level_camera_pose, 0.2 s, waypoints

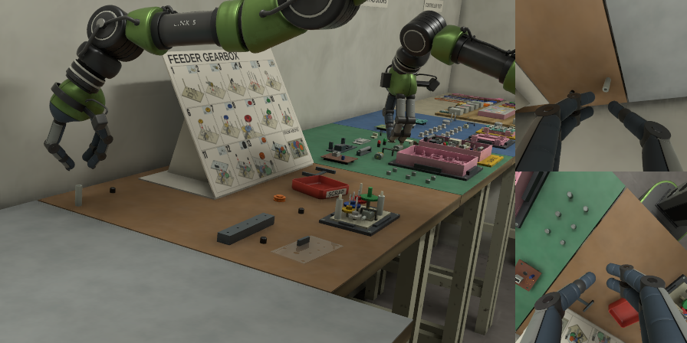R 326 273 1502, 1 100 0, 24 0 -97, 15, tips 0 -16 146, 12 16 147, -12 15 147. L -283 305 1172, -3 94 34, -81 18 -56, 19, tips 0 19 145, 12 -17 147, -12 -17 146. Base. Camera 391, 2 25 97, 100 -9 0
R582568626501600500524500403015t500500500i500500500m500500500 L429576543497594534419518444019t500500500i500500500m500500500 B500500500

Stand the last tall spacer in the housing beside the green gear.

R582568625501600500524500403015t500499500 Lm500499500
